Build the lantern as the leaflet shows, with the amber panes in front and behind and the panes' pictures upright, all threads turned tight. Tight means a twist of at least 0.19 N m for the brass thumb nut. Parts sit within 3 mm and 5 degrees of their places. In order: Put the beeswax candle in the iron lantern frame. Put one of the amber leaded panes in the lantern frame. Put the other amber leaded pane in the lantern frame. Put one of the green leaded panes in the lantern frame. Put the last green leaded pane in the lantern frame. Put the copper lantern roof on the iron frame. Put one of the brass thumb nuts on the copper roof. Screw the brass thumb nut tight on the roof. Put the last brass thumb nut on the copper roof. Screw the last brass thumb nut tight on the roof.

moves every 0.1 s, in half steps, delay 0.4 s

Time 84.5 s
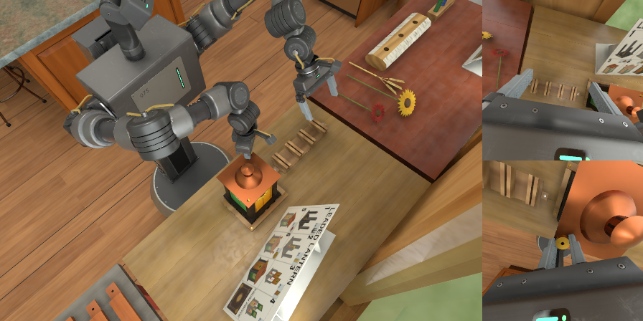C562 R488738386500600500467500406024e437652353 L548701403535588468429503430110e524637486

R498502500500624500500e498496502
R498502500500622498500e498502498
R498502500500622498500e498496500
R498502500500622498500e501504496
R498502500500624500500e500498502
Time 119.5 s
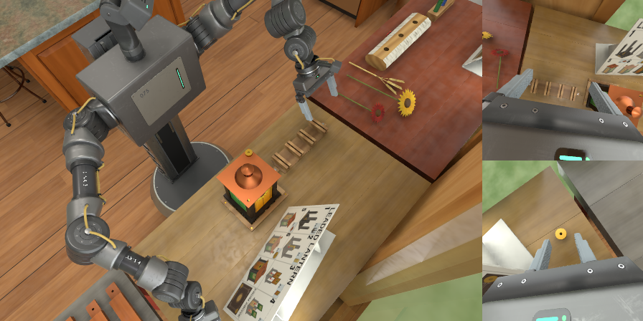C562 R456774245522583449408500460046e388690302 L548701403535588468429503430110e524637486

R509526486
R503510495
hold
hold
R500500500
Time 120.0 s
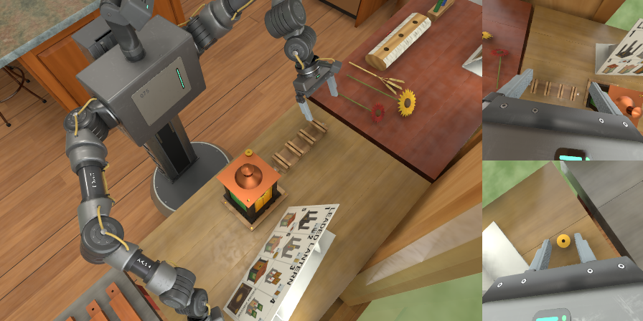C562 R459782240523583449409500459046e394696303 L548701403535588468429503430110e524637486

R500500500500500500460
R500500500500500500460
R498500500500500500460
hold
R500500500500500500470
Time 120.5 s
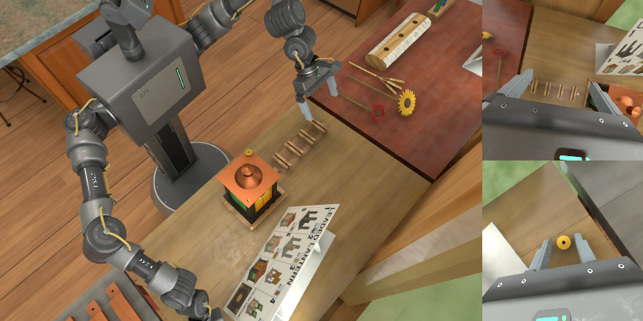C562 R460782240523583449409500459046e395698303 L548701403535588468429503430110e524637486

hold
hold
hold
R500480502
R501458504502496500500
R502432511503490503500
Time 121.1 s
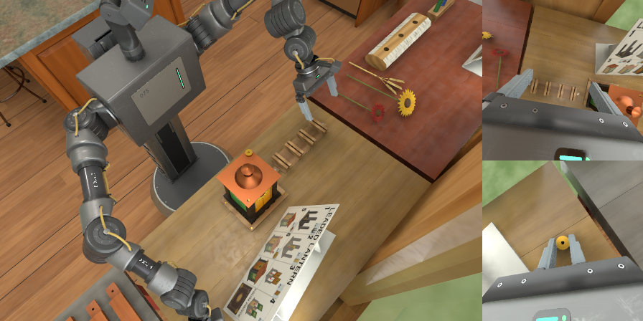C562 R459782240523583449409500459024e395698303 L548701403535588468429503430110e524637486

R503420521505482505500
R511408543506474508500
R516404563508466508500
R520402584508460508500
R523406598508456508500e473420508
R525412608508454508500
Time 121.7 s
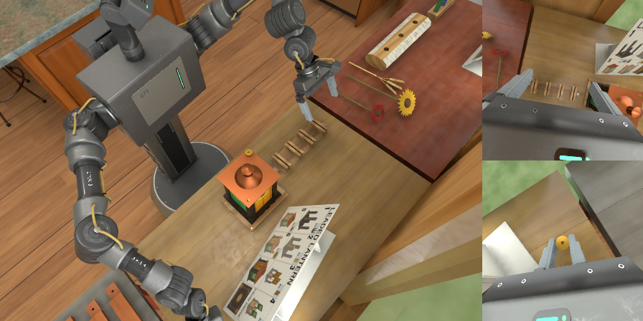C562 R460772242525584451411499454024e392691303 L548701403535588468429503430110e524637486

R527416615509454506500
R528422619507452504500
R530426622505452503500
R529430624506452501500
R531434626504454499500
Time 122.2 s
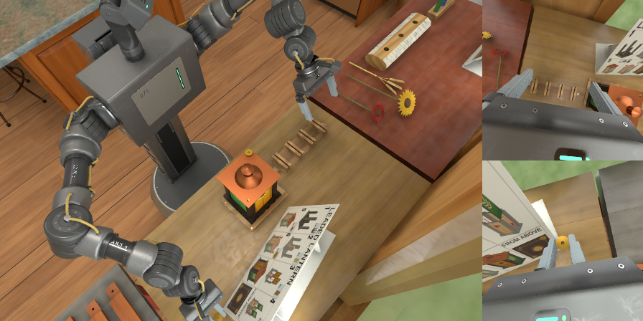C562 R465750261533588466430498428024e386673304 L548701403535588468429503430110e524637486

R532440628505454497500
R531446632503452495500e501466515
R531456636502452492500e505472513
R530464638502452490500e508478512
R527478633500456490500e514488509
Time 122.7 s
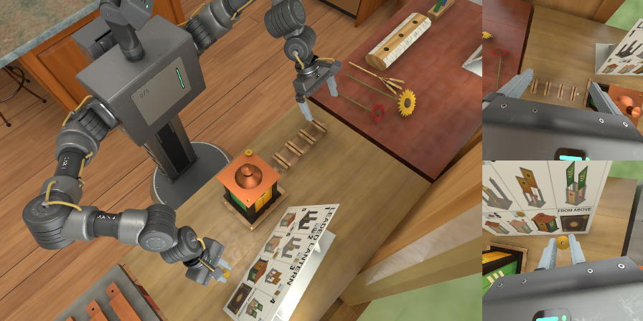C562 R472733289541590483462500408024e383662307 L548701403535588468429503430110e524637486

R525488625500458490500e517496506
R520504609500464490500e518506502
R516514592500470490500e516512500
R511518570500476492500
R506518553500480492500
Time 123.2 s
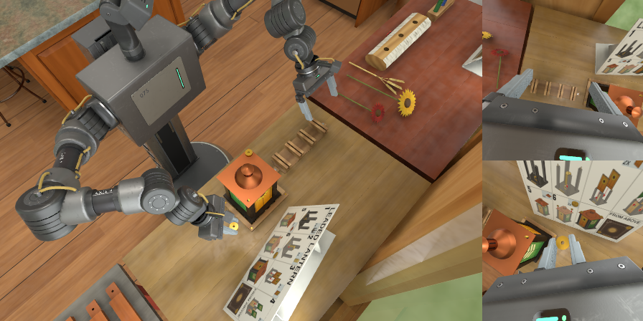C562 R479723320549587501499502400024e384655310 L548701403535588468429503430110e524637486

R503512531
hold
hold
hold
hold
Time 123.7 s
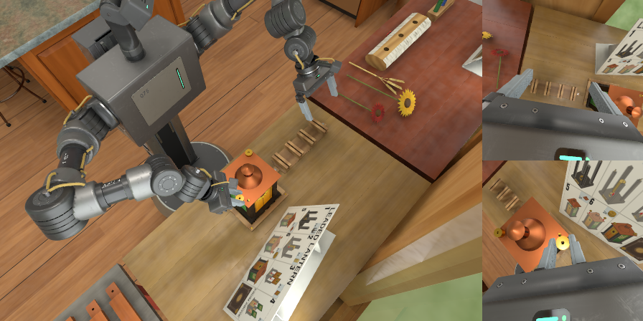C562 R483725340554583512522500403024e388657310 L548701403535588468429503430110e524637486

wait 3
R514514503
R525530506
R531540507
R527534506
R515526506
R505520503
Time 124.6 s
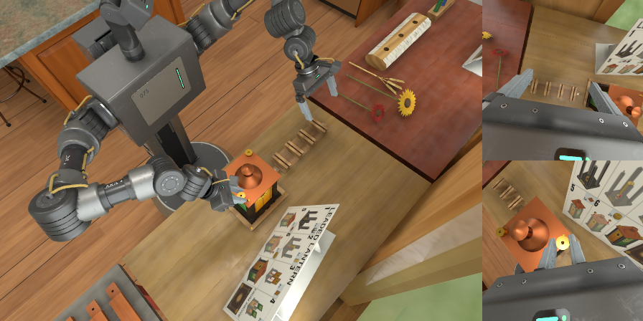C562 R484728342554583514524500403024e389658310 L548701403535588468429503430110e524637486

R500516502
R500514500
R500510500
hold
hold
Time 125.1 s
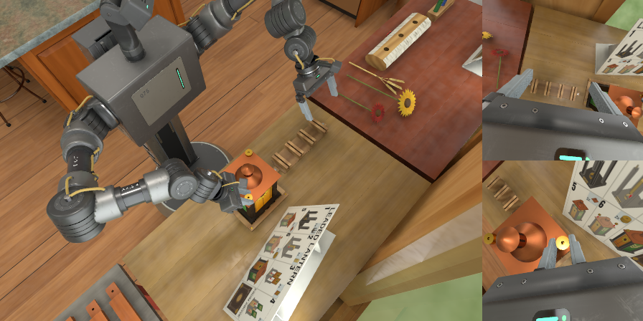C562 R489735343554583514524500403024e395663310 L548701403535588468429503430110e524637486

R500500500500500502514
hold
hold
hold
hold
R498500500498500508500
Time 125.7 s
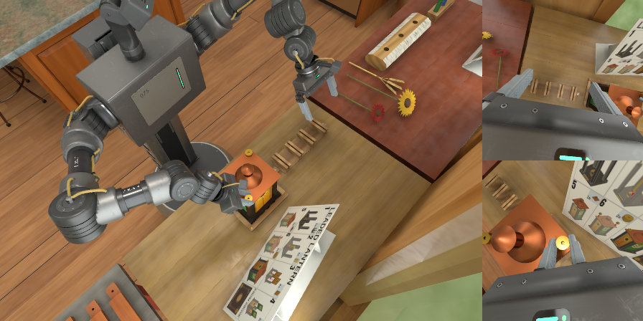C562 R489736343554583514524500403024e396664310 L548701403535588468429503430110e524637486

R498500500496500518500
R500500500491500529500
R500500500490500537500
R498502502488500544500
R496502499487500548500
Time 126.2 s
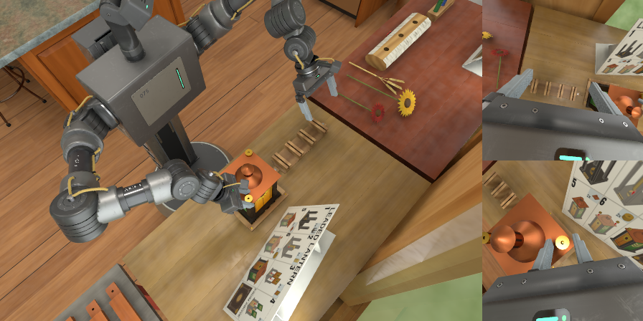C562 R488737343551585513524500403038e396664310 L548701403535588468429503430110e524637486

R496502499488500544500
R498500500489500541500
R498500500490500533500
R498500502492492525500
R498500500494456515500e529482545
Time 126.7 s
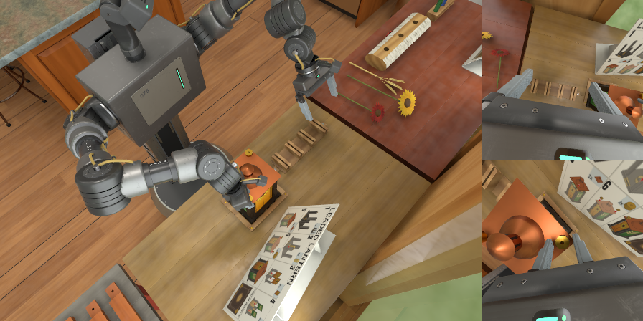C562 R488737343521598506524500403038e412655323 L548701403535588468429503430110e524637486

R498500500496412507500
R498500498498384502500
R498500500500378500500
R498500500500376500500
R500500500500376500500e497486512
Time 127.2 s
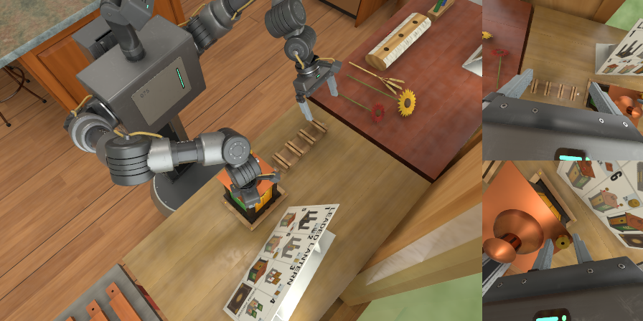C562 R488737343500600501540501408038e426652337 L548701403535588468429503430110e524637486

R500500500500376500500
R500500500500382500500
R500498500500420500500
hold
hold
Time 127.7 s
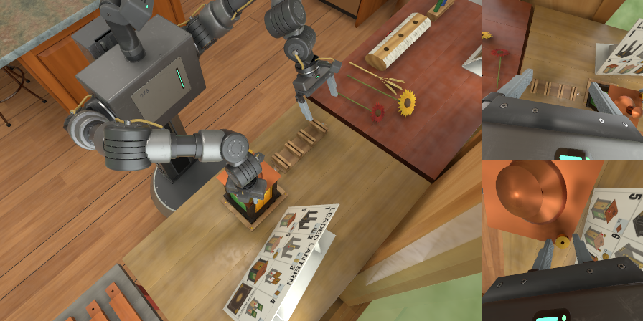C562 R488737343500600500599500484038e426646343 L548701403535588468429503430110e524637486

R500500500500500500500
hold
hold
R498502500
R498502502500500500462
hold
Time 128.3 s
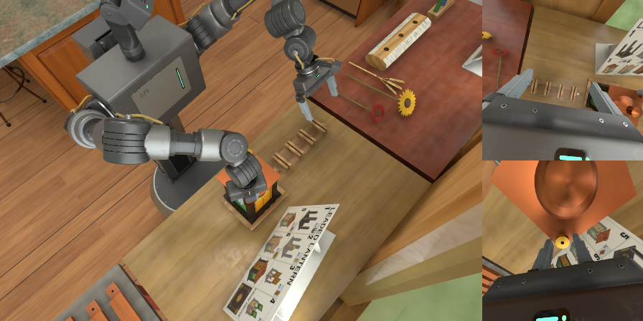C562 R488737343500600500596500529038e426644345 L548701403535588468429503430110e524637486

hold
hold
R500500500500508500500
R500500500500546500500
R500500500500588500500
R500500500500614498500
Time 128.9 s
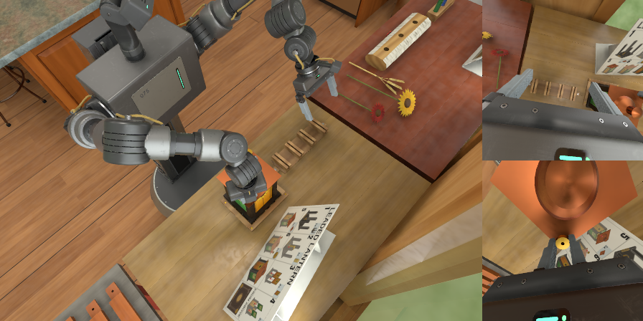C562 R488737343500600500596500529024e426644345 L548701403535588468429503430110e524637486

R498500500500620498500
R498500500500622500500
R498500500500622500500
R498500500500622500500
R498500500500624498500
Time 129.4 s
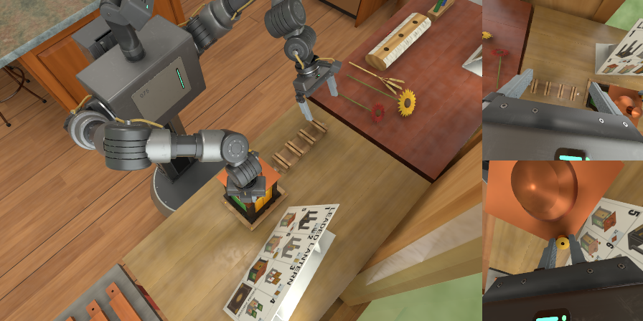C562 R488737343500600500599500484024e426646342 L548701403535588468429503430110e524637486

R498502500500624500500e501516488
R498502500500624500500
R498502500500622500500e500500500
R498502500500622500500
R498502500500622500500e498498500
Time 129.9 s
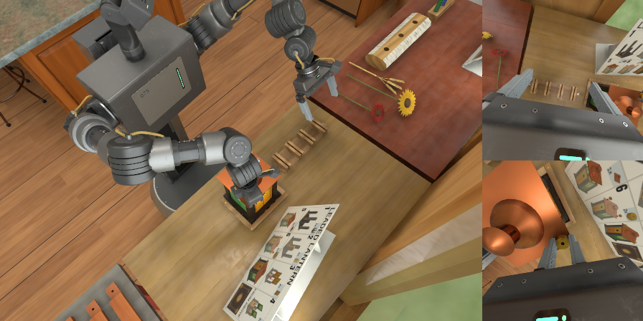C562 R488737343500600500540500408024e427653337 L548701403535588468429503430110e524637486

R498502502500622500500e498502498
R498502502500620500500e498496502
R498502502500622500500e498498500
R498502502500622500500e500500500
R498502502500622500500e498500500
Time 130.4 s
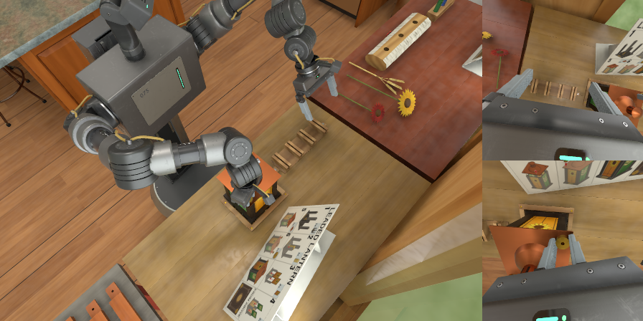C562 R488737343500600500443500418024e427654336 L548701403535588468429503430110e524637486

R498502502502622500500e498502498
R500502502502622498500e498500498
R500502502500622498500e499504496
R500502502500622500500e500502500
R500502502500624500500e500500500
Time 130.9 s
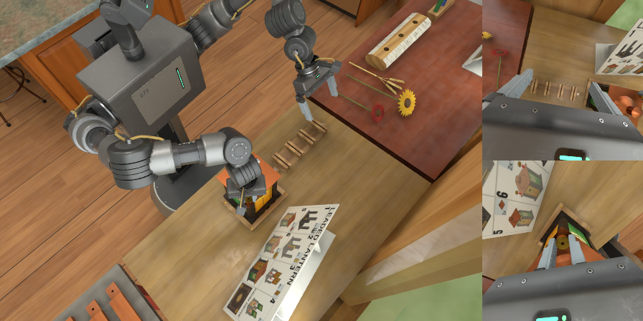C562 R488738343500600500400500502024e427654337 L548701403535588468429503430110e524637486

R500502500500624500500e498502498
R500502500500624498500e498500498
R500502500500624498500
R500502500500624498500e498500498
R500502500500616500510
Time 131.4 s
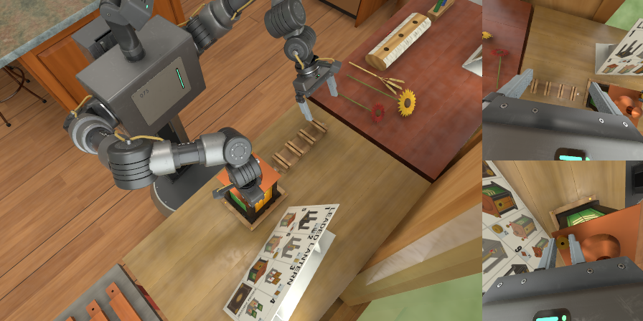C562 R487738343500600500448500585024e427654336 L548701403535588468429503430110e524637486

R500502500500578500500
hold
hold
R500500500500492500500
R500498502500454500500e496484507
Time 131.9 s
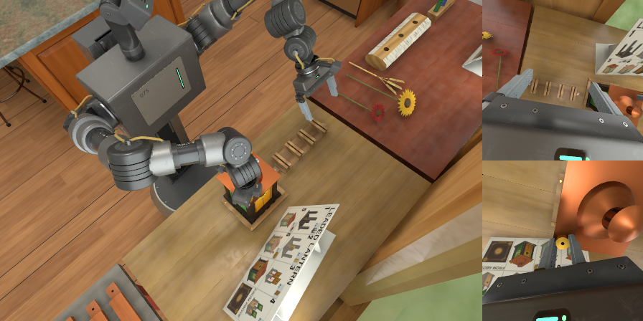C562 R487738343500600500543500590030e427654336 L548701403535588468429503430110e524637486

R500498502500412500500
R500498500500384500500
R500500500500376500500e496474518
R500500500500374500500
R498500500500376500500
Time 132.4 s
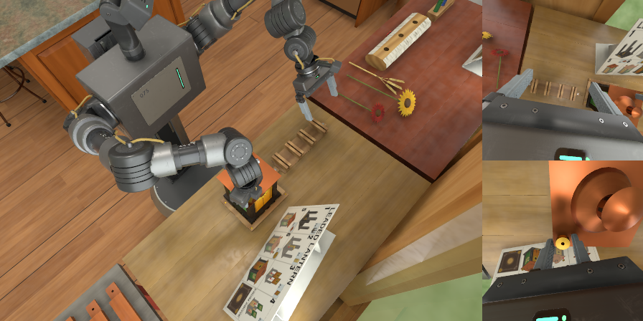C562 R488738343500600500549500587034e427655336 L548701403535588468429503430110e524637486

R500498500500376500500
R500500500500376500500
R500500500500376500500e501494506
R498500500500374500500
R500500500500376500500e500502498
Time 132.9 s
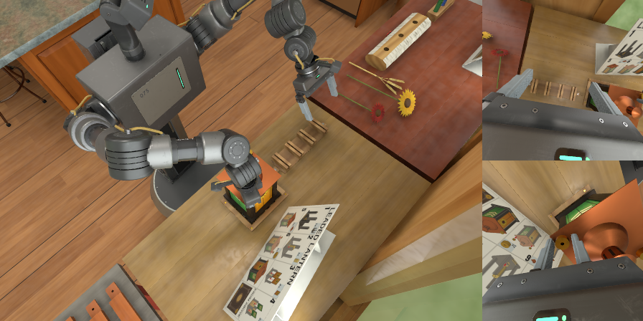C562 R487738343500600500454500589034e426649340 L548701403535588468429503430110e524637486

R500500500498376500500e500504498
R500500500500374500500
R500500500500374500500e500498502
R500498500500376500500e500500498
R500500500500374500500
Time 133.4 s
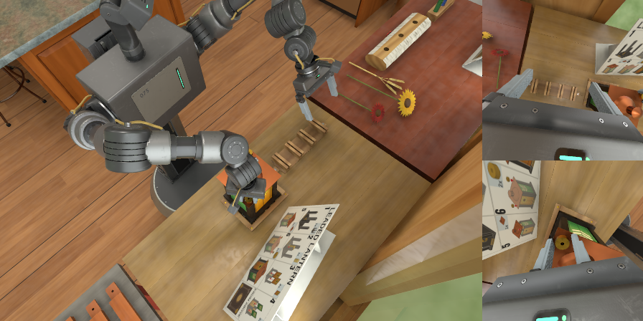C562 R487738343500600500400500508034e426646342 L548701403535588468429503430110e524637486

R500500500500376500500e500500500
R498500500498376500500e498502498
R498500500500376500500
R500500500500374500500e500498502
R500498500500374500500e500502498
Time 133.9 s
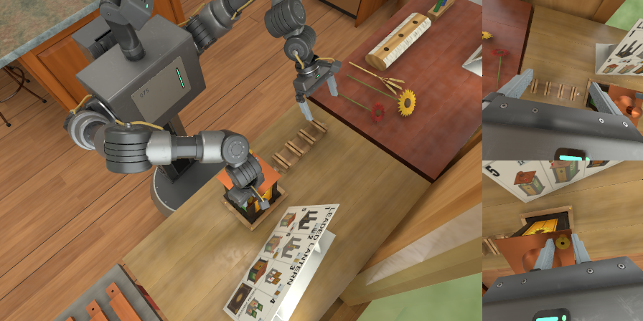C562 R488738343500600500442500419034e426647342 L548701403535588468429503430110e524637486

R500498500500374500500
R500500500500374500500e500500500
R500500500500376500500e500502498
R500500500500376500500e499504496
R500500500500374500500e500500500
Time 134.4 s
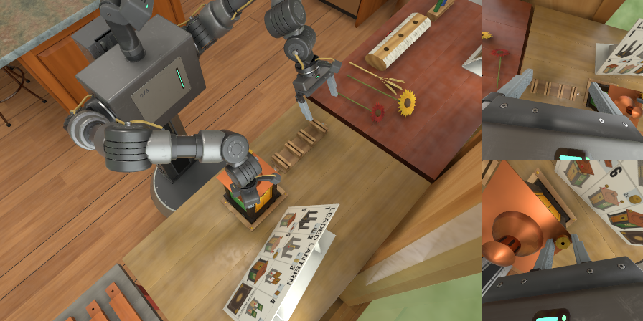C562 R487738343500600500538500408034e426647342 L548701403535588468429503430110e524637486

R500500500500376500500
R500500500500382500500
R498498500500420500500
R500498502500462500500
hold
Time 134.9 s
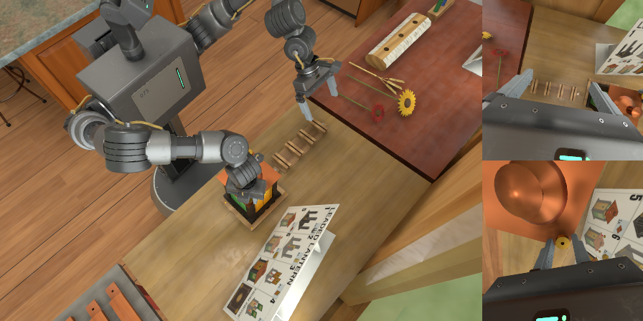C562 R488738343500600500599500485034e426647342 L548701403535588468429503430110e524637486

hold
hold
R498500500500500500466
hold
hold
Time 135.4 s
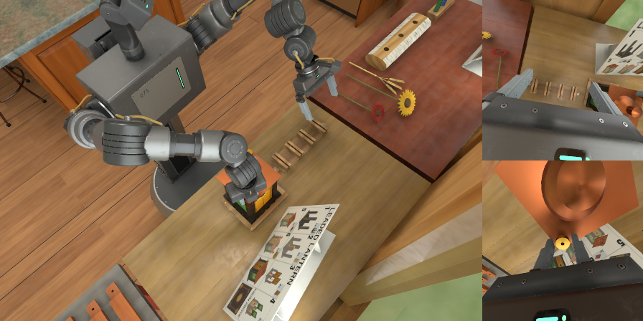C562 R488738343500600500592500540034e426644344 L548701403535588468429503430110e524637486

hold
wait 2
R500500500500526500500
R500500500500568500500
R500500500500606500500
R500500500500622500500
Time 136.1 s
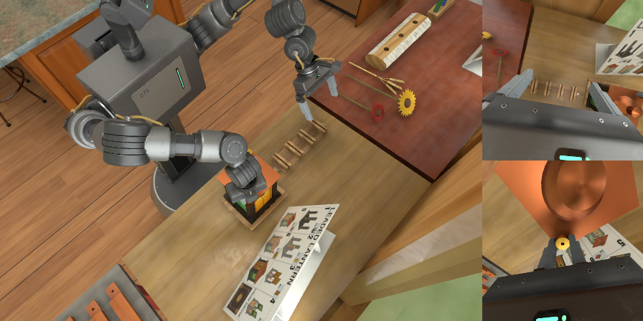C562 R488738343500600500592500540025e426644344 L548701403535588468429503430110e524637486

R498500500500626500500
R498500500500626500500
R498500500500626500500
R498500500502626500500
R498500500502624500500
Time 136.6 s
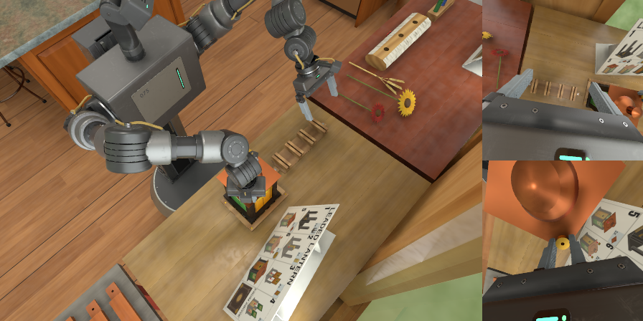C562 R488738343500600500599500485025e426647341 L548701403535588468429503430110e524637486

R498500500502626500500e502512492
R498500500502624500500e498502498
R498500500500626500500e498500500
R498500502500624500500e498500500
R498500502502624500500e498502498
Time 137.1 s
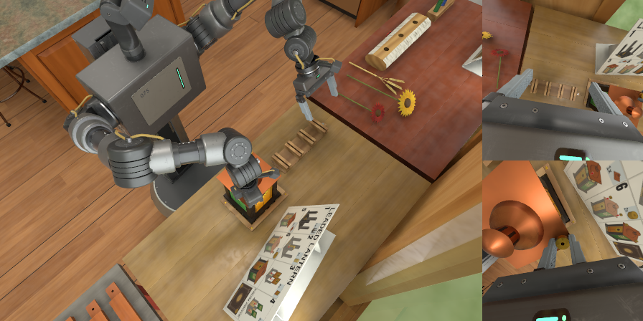C562 R488738343500600500538500408025e427654337 L548701403535588468429503430110e524637486

R498500502502624500500e498498500
R498500502502624500500e498500498
R498500502500626500500e498500498
R498500502500626500500e498500498
R498500502502624498500e498498498
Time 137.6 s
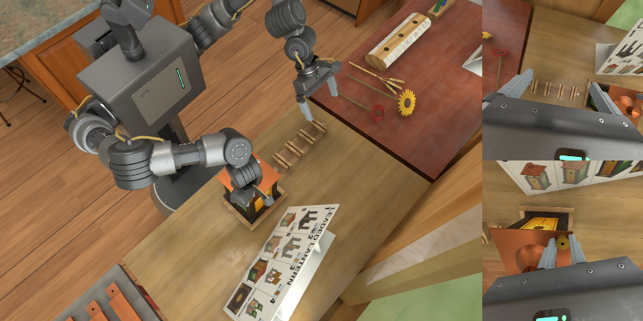C562 R488738343500600500441500419025e427654336 L548701403535588468429503430110e524637486

R500500502500626498500e496496499
R500500502500626498500
R500500502500626500500e498504498
R500500502502626498500e498500498
R500500502500626498500e498498500
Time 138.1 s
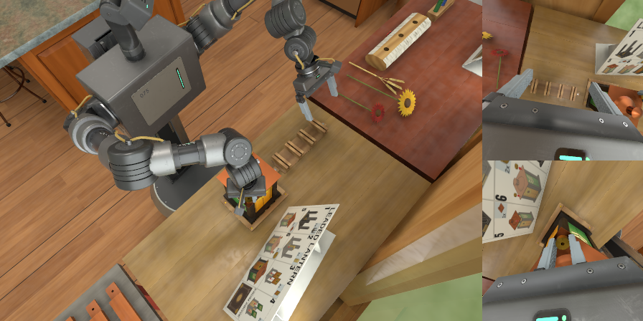C562 R488738343500600500400500508025e427654336 L548701403535588468429503430110e524637486

R500500500500626500500e498498500
R500500500500624500500e500502500
R500500500500624500500e500500500
R500500500500626500500e501508496
R500500500500602500510
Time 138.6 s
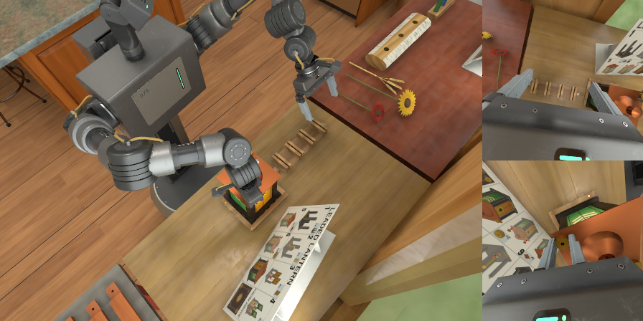C562 R487738343500600500455500589025e427654336 L548701403535588468429503430110e524637486

R500500500500558498509
hold
hold
hold
hold
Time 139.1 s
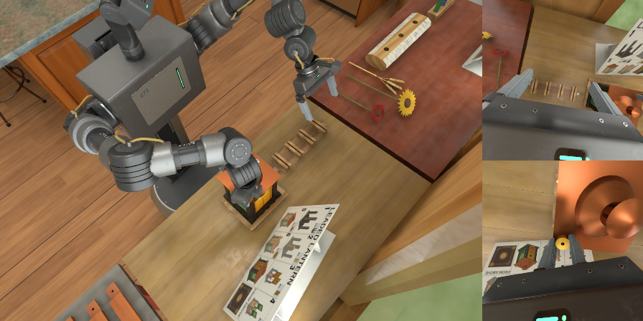C562 R487738343500600500549500587025e427656335 L548701403535588468429503430110e524637486

R500500500500474500500
R500500500500432500500e499482512
R500500500500394500500
R500500502500378500500
R500500500500376500500
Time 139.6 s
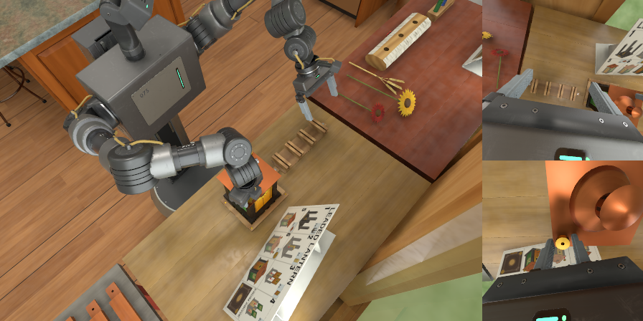C562 R488738343501600500556500583034e427656335 L548701403535588468429503430110e524637486

R498500500498376500500e498472520
R500498500498374500500
R500498502498374500500
R500498502500374500500
R498500500500374500500e502496502
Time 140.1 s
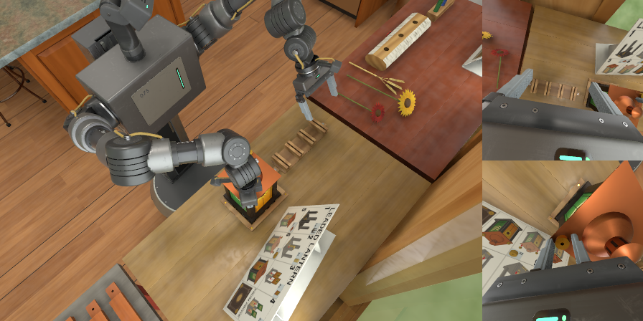C562 R488738343501600500474500597034e426652337 L548701403535588468429503430110e524637486

R498500498500374500500
R500502498500376500500e502502498
R500500500498376500500e502502500
R500500502498374500500
R500498500498376500500e500500500
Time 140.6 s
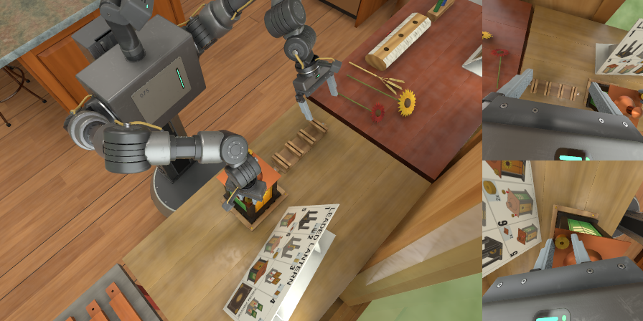C562 R487738343500600501404500527034e426647341 L548701403535588468429503430110e524637486

R500498500500374500500e500502498
R500500500500376500500
R498502500500374500500e500500502
R500500500500374500500e500502500
R498500500500376500500e500502498
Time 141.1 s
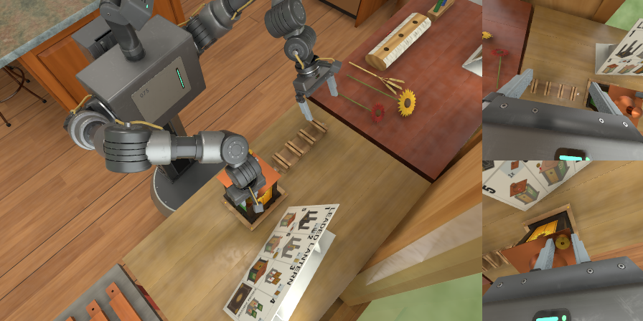C562 R488738343500600500426500433034e426647342 L548701403535588468429503430110e524637486

R500498500500376500500e500498500
R500500500498374500500e500500500
R500500500500374500500e500504498
R500500500500374500500e498500500
R500500500500376500500e498500500
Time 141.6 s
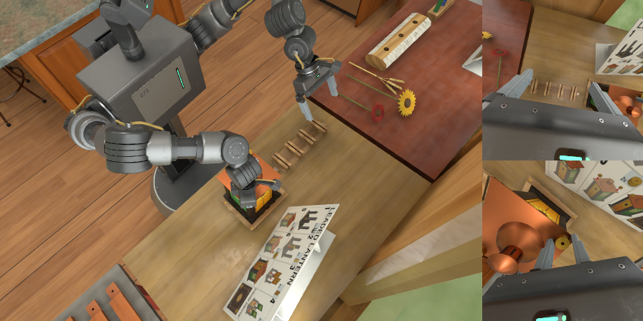C562 R487738343500600501519501402034e426647342 L548701403535588468429503430110e524637486

R500500500500374500500
R500500500500374500500
R500498500500374500500
R500498500500400500500
R500498502500444500500
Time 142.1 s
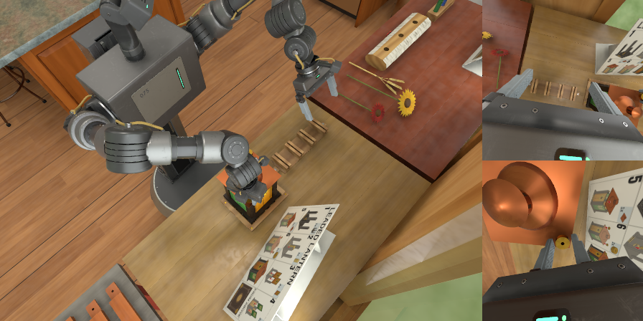C562 R488738343500600500594500465034e426647342 L548701403535588468429503430110e524637486

R498500500
hold
R498500498500500500500
R500500500
hold
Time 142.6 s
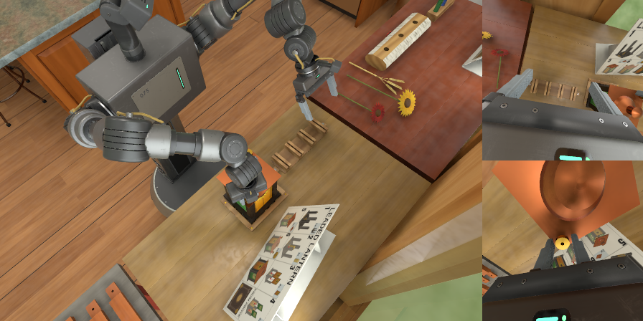C562 R488738343500600500592500539034e426643346 L548701403535588468429503430110e524637486

R500500502500500500466
hold
hold
hold
R500498500500508500500
R500498500500546500500
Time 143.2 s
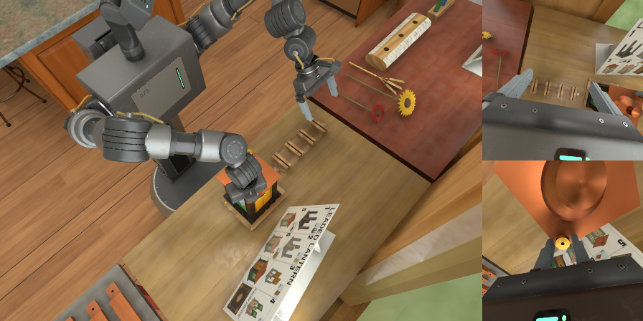C562 R488738343500600500592500540034e426643346 L548701403535588468429503430110e524637486

R500498500500588500500
R500500500500616500500
R498500500500624500500
R498500500500624500500
R498500500500624500500
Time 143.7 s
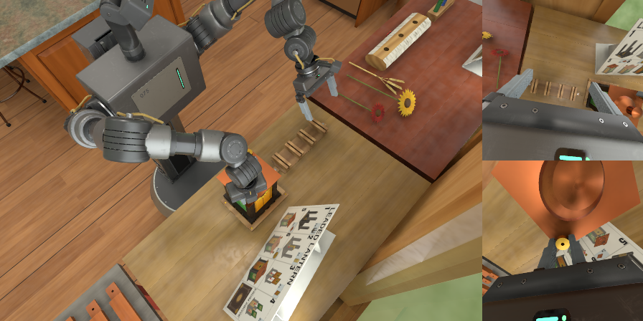C562 R488738343500600500595500531025e426644345 L548701403535588468429503430110e524637486

R498500500500624500500
R498500500500626500500
R498500500500626500500
R498500500500624500500e502514490
R498500500500624500500e501506496
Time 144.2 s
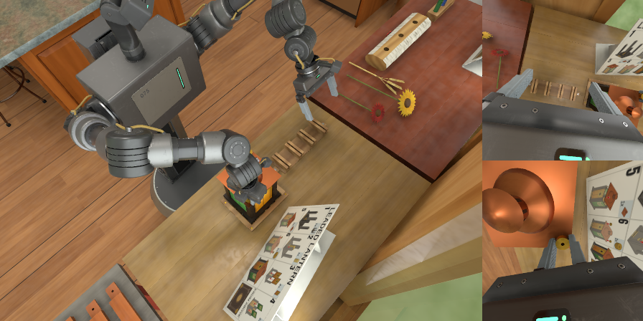C562 R488738343500600500579500439025e427649340 L548701403535588468429503430110e524637486

R498500500500624500500e500500500
R498500502500624500500
R498500502500624500500e500502498
R498500502500624500500e500496502
R498500502500626500500
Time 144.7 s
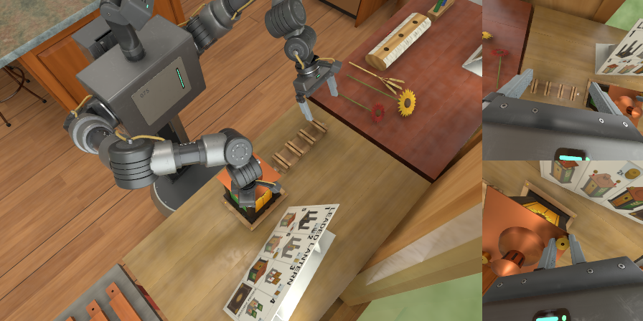C562 R488738343500600500489500401025e427654337 L548701403535588468429503430110e524637486

R498500502500624500500e500500500
R498500502500624500500e500500500
R498500502500624500500e500494502
R498500502500624500500e500498500
R500500502500626500500e500500500
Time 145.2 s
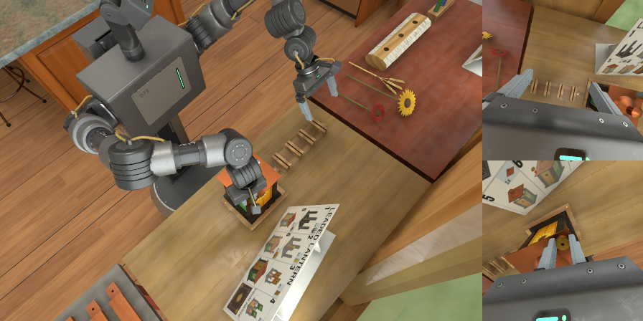C562 R488738343500600500410500457025e427655336 L548701403535588468429503430110e524637486

R500500502500626500500e498500500
R500500502500626500500e498502498
R500500502500624500500e498498500
R500500500500624500500e498504498
R500500500500624498500e498502498
